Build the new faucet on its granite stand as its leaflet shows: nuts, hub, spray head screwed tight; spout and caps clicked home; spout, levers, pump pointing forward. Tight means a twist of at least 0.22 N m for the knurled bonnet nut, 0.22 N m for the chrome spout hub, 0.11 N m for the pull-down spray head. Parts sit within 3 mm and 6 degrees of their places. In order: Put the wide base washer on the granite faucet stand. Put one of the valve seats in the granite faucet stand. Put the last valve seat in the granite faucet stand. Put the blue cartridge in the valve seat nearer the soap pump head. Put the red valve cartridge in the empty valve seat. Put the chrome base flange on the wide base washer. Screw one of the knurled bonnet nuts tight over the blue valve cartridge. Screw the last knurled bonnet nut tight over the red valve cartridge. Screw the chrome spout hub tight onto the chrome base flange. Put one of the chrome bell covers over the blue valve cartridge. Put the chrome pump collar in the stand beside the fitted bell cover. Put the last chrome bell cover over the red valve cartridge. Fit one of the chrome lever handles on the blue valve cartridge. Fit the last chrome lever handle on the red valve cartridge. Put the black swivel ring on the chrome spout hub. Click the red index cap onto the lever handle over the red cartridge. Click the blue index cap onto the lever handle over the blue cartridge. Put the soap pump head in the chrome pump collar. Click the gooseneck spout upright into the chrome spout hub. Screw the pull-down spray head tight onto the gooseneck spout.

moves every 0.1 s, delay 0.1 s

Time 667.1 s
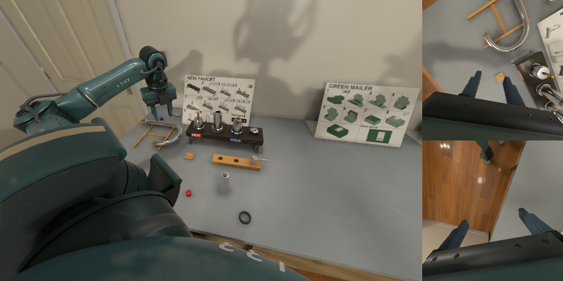C541 R620541237500600501470499595110e609510170 L446583377490599514581500558049e400551318 E547540

B458542425
B458543423
B458543423
B457544422
B457543423
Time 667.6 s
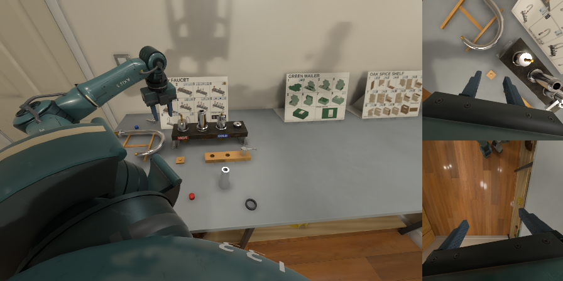C541 R620541237500600501470499595110e609510170 L446583377490599514581500558049e400551318 E547540

B457543422
B458542423
B459542426
B461539430
B462538432
